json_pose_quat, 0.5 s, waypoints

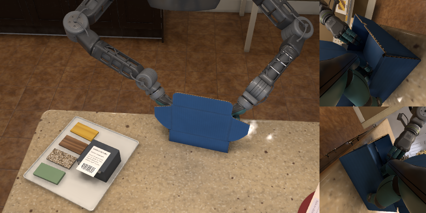R 537 -21 39, 50 0 -87, 2 100 1, 4, tips 16 41 123, 24 62 124, 7 59 124, -10 43 56. L 579 200 45, 61 -1 -79, 12 99 9, 43, tips 15 -19 124, 24 -81 126, 7 -74 125, -10 -40 66. Base. Camera 1453 26 1150, -67 -7 -74, -8 100 -2
{"right": {"position": [0.537, -0.021, 0.039], "rotation": [0.256, 0.013, 0.966, 0.003], "gripper": 0.004, "thumb": [0.016, 0.041, 0.123], "index": [0.024, 0.062, 0.124], "middle": [0.007, 0.059, 0.124], "ring": [-0.010, 0.043, 0.056]}, "left": {"position": [0.579, 0.200, 0.045], "rotation": [0.323, 0.072, 0.943, 0.022], "gripper": 0.043, "thumb": [0.015, -0.019, 0.124], "index": [0.024, -0.081, 0.126], "middle": [0.007, -0.074, 0.125], "ring": [-0.010, -0.040, 0.066]}, "base": [0.000, 0.000, 0.000]}

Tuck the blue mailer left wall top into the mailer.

{"right": {"position": [0.537, -0.023, 0.034], "rotation": [0.255, 0.013, 0.967, 0.000], "gripper": 0.000, "thumb": [0.015, 0.060, 0.116], "index": [0.023, 0.053, 0.121], "middle": [0.006, 0.046, 0.117]}, "left": {"position": [0.581, 0.209, 0.040], "rotation": [0.334, 0.056, 0.939, 0.063], "gripper": 0.038, "thumb": [0.015, -0.026, 0.124], "index": [0.024, -0.081, 0.125], "middle": [0.006, -0.075, 0.125]}}
